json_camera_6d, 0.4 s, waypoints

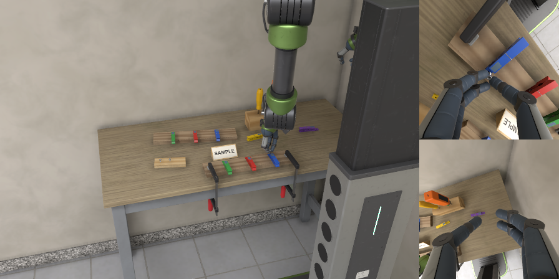R 578 -327 1775, -7 47 88, 100 1 8, 25, tips 0 -22 145, 12 20 146, -12 21 146. L 247 38 1777, 4 82 58, -57 50 -66, 0, tips 0 9 145, 12 -10 147, -12 -5 145. Base. Camera 1038, -1 -85 -53
{"right": {"position": [0.578, -0.327, 1.775], "rotation": [-0.028, -0.882, 0.470, 0.997, 0.010, 0.079], "gripper": 0.025, "thumb": [0.000, -0.022, 0.145], "index": [0.012, 0.020, 0.146], "middle": [-0.012, 0.021, 0.146]}, "left": {"position": [0.247, 0.038, 1.777], "rotation": [0.823, 0.301, -0.482, -0.567, 0.495, -0.658], "gripper": 0.000, "thumb": [0.000, 0.009, 0.145], "index": [0.012, -0.010, 0.147], "middle": [-0.012, -0.005, 0.145]}, "base": [0.000, 0.000, 0.000]}

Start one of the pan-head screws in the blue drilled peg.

{"right": {"position": [0.578, -0.327, 1.775], "rotation": [-0.020, -0.883, 0.469, 0.996, 0.021, 0.081], "gripper": 0.025, "thumb": [0.000, -0.022, 0.145], "index": [0.012, 0.019, 0.146], "middle": [-0.012, 0.020, 0.146]}, "left": {"position": [0.251, 0.030, 1.779], "rotation": [0.593, 0.426, -0.683, -0.805, 0.347, -0.482], "gripper": 0.000, "thumb": [0.000, 0.005, 0.143], "index": [0.012, -0.003, 0.145], "middle": [-0.012, -0.004, 0.145]}, "base": [0.000, 0.000, -0.001]}
